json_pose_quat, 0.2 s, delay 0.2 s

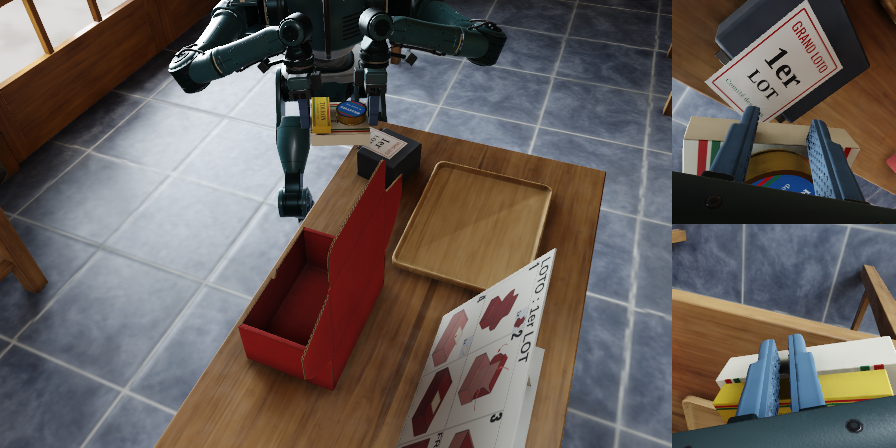R 468 -60 147, 25 4 -97, -97 7 -25, 9. L 461 96 147, 24 -5 -97, 97 1 24, 38. Base. Camera 1569 0 925, -70 0 -71, 3 100 -4
{"right": {"position": [0.468, -0.060, 0.147], "rotation": [0.104, -0.677, 0.725, -0.072], "gripper": 0.009}, "left": {"position": [0.461, 0.096, 0.147], "rotation": [0.104, 0.700, 0.703, 0.069], "gripper": 0.038}, "base": [0.000, 0.000, 0.000]}

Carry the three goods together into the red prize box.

{"right": {"position": [0.466, -0.050, 0.150], "rotation": [0.120, -0.679, 0.722, -0.059], "gripper": 0.010}, "left": {"position": [0.459, 0.086, 0.149], "rotation": [0.119, 0.704, 0.697, 0.057]}, "base": [0.003, -0.017, 0.007]}
